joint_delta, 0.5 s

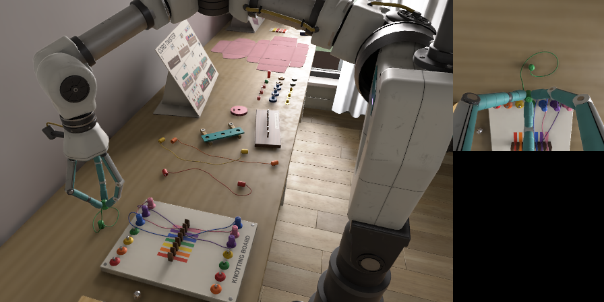R joints 107 6 -118 73 -69 71 -5, 560 91 108, 1 -2 -100, -43 -90 1, 8, tips 0 -11 198, 9 5 199, -9 5 199. Torso joints 340. Base. Camera 114 502 645, 28 -76 -59, -93 -36 1

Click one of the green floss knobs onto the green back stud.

R483519466607455434584499t500515495i480488491m520488491 T502 B500500500
